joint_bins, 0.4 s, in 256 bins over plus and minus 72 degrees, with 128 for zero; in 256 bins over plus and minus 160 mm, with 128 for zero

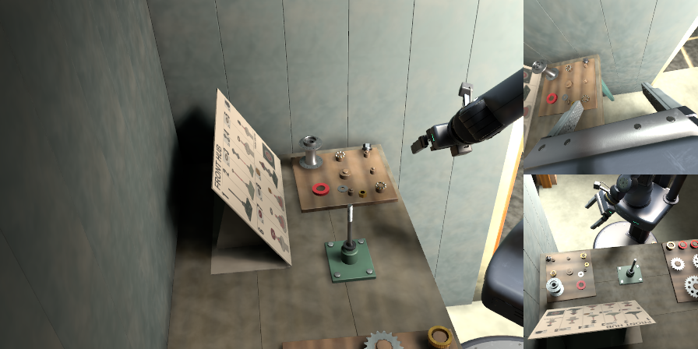R joints -11 7 133 -77 32 -67, 384 -54 980, 54 -42 -73, -60 -80 2, 110. Torso joints 502. Camera -61 926 1727, 58 -54 -62, -73 -68 -9

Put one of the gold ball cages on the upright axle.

129 134 128 114 120 137 255 128
